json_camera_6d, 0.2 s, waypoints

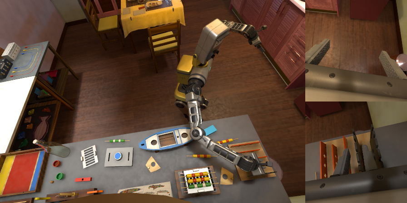R 653 376 916, 81 23 54, 11 84 -53, 27. L 867 -449 1230, 78 36 51, -6 86 -51, 110. Base. Camera 1226, -15 -51 -85
{"right": {"position": [0.653, 0.376, 0.916], "rotation": [0.578, -0.489, -0.653, 0.113, 0.841, -0.530], "gripper": 0.027}, "left": {"position": [0.867, -0.449, 1.230], "rotation": [0.620, -0.364, -0.695, -0.061, 0.861, -0.505], "gripper": 0.110}, "base": [0.000, 0.000, 0.000]}

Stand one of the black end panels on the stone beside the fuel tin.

{"right": {"position": [0.672, 0.392, 0.947], "rotation": [0.579, -0.488, -0.653, 0.112, 0.841, -0.529], "gripper": 0.027}, "left": {"position": [0.867, -0.448, 1.229], "rotation": [0.618, -0.366, -0.696, -0.066, 0.858, -0.509], "gripper": 0.110}, "base": [0.000, 0.000, 0.000]}
